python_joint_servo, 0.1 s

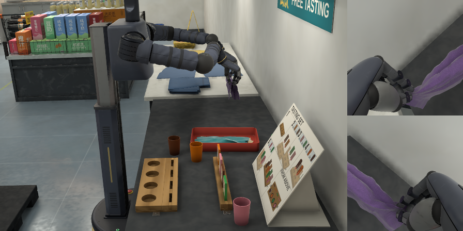R joints 75 -2 -86 82 38 -82 78, 544 147 167, 0 1 -100, 99 14 1, 0, tips 15 37 124, 21 51 126, 4 47 117, -12 52 122, -28 54 109. L joints 58 71 -66 109 59 -55 35, 543 335 166, 0 -2 -100, -99 13 0, 0, tips 13 -43 124, 22 -53 126, 5 -54 115, -12 -58 122, -28 -60 109. Torso joints 739. Base. Camera 379 -2024 785, -7 94 -35, 100 6 -4
right.servo_j([1.311, -0.043, -1.509, 1.428, 0.671, -1.437, 1.356])
right.gripper.move(0.000)
right.move_thumb(0.015, 0.037, 0.124)
right.move_index(0.021, 0.051, 0.126)
right.move_middle(0.004, 0.047, 0.117)
right.move_ring(-0.012, 0.052, 0.122)
right.move_little(-0.028, 0.054, 0.109)
left.servo_j([1.016, 1.243, -1.155, 1.898, 1.032, -0.953, 0.614])
left.gripper.move(0.000)
left.move_thumb(0.013, -0.043, 0.124)
left.move_index(0.022, -0.053, 0.126)
left.move_middle(0.005, -0.054, 0.115)
left.move_ring(-0.012, -0.058, 0.122)
left.move_little(-0.028, -0.060, 0.109)
torso.move(0.739)
base.move(0.000, 0.000, 0.000)

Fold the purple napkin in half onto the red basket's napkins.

right.servo_j([1.324, -0.042, -1.503, 1.439, 0.687, -1.460, 1.358])
right.move_thumb(0.017, 0.052, 0.118)
right.move_index(0.020, 0.039, 0.121)
right.move_middle(0.005, 0.043, 0.115)
right.move_ring(-0.012, 0.053, 0.122)
left.servo_j([1.030, 1.241, -1.149, 1.897, 1.057, -0.968, 0.586])
left.move_thumb(0.017, -0.060, 0.117)
left.move_index(0.020, -0.041, 0.122)
left.move_middle(0.005, -0.048, 0.112)
left.move_little(-0.028, -0.061, 0.109)
